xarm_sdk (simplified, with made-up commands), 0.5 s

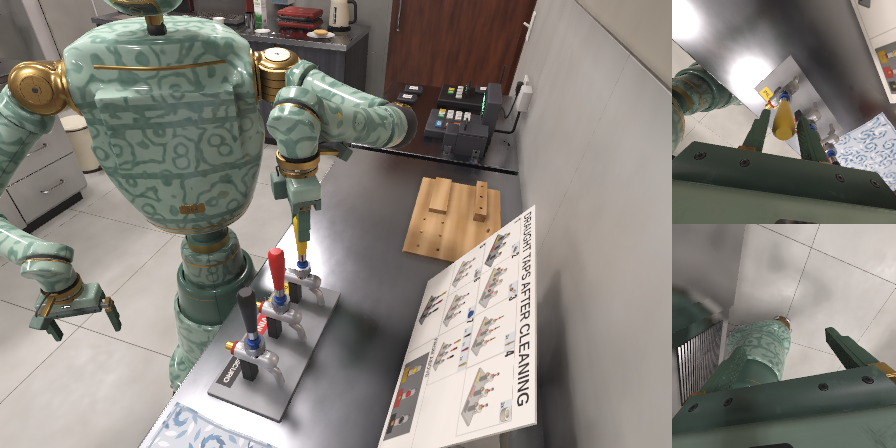R 327 -250 822, 0 0 -100, 0 -100 0, 110. L 433 224 1119, -1 0 -100, 100 6 -1, 38. Base. Camera 987 142 1561, -76 20 -61, 24 97 2
right.set_servo_cartesian([327.3, -250.1, 822.2, 180.0, 0.1, 0.0])
right.set_gripper_position(850)
left.set_servo_cartesian([432.5, 223.6, 1118.8, -179.4, 0.1, 93.6])
left.set_gripper_position(295)
base.move(0.0, 0.0, 0.0)

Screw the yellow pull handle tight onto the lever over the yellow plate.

right.set_servo_cartesian([327.2, -249.9, 822.4, 180.0, 0.1, 0.0])
left.set_servo_cartesian([432.1, 223.8, 1119.5, -179.3, 0.1, 131.6])
left.set_gripper_position(403)
